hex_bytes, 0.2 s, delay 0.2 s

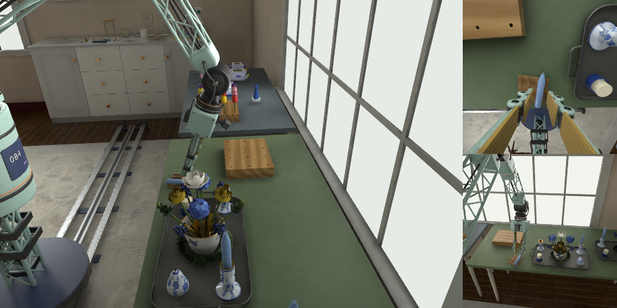R -167 610 1029, -34 94 4, -13 -1 -99, 37. Base. Camera 689, -1 48 88, 100 3 0

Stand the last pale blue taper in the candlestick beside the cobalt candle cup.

82B80C894800800800CA8800800800
